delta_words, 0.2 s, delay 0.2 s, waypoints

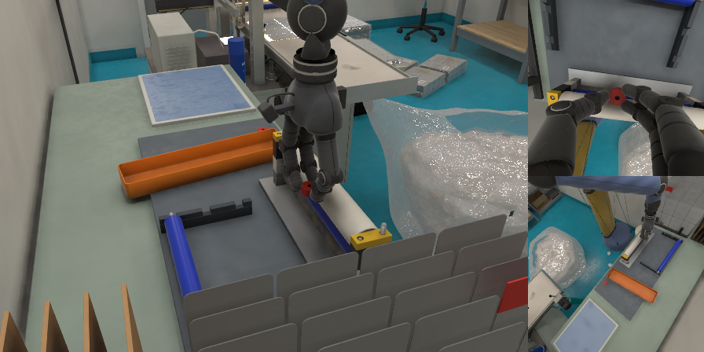R 67 413 617, 1 100 0, -39 0 92, 18, tips 0 -22 176, 15 19 178, -15 19 177. Base. Camera 1442, -1 54 84, 100 2 0

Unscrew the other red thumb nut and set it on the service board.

R left 38 down 20 away 36 cw 22 close 14t500511496i500492497m500493497 B500500499
